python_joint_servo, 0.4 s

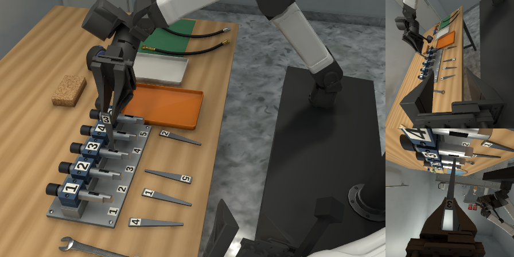R joints 21 41 72 26 23 -50, 503 27 165, -10 95 -30, -99 -11 -3, 17. L joints -38 -41 153 79 27 45, 194 194 209, 48 -76 -44, -84 -24 -49, 75. Camera 195 478 662, 19 -68 -71, -96 -29 1
right.servo_j([0.372, 0.720, 1.261, 0.461, 0.408, -0.866])
right.gripper.move(0.017)
left.servo_j([-0.655, -0.724, 2.670, 1.384, 0.467, 0.787])
left.gripper.move(0.075)

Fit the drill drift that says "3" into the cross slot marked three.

right.servo_j([0.371, 0.733, 1.262, 0.446, 0.397, -0.866])
right.gripper.move(0.012)
